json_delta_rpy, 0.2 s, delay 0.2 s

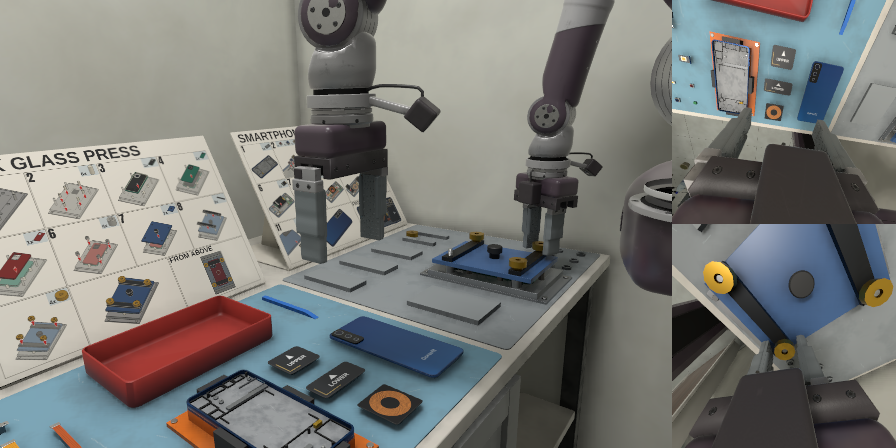R 318 -159 59, 1 0 -100, 91 -42 1, 36. L 369 308 175, 1 0 -100, 2 -100 0, 88. Base. Camera 38 686 322, 65 -72 -25, -75 -66 -4

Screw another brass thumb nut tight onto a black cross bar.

{"right": {"rotation": {"roll": 0.0, "pitch": 0.1, "yaw": 0.2}, "grip": 0.17}}
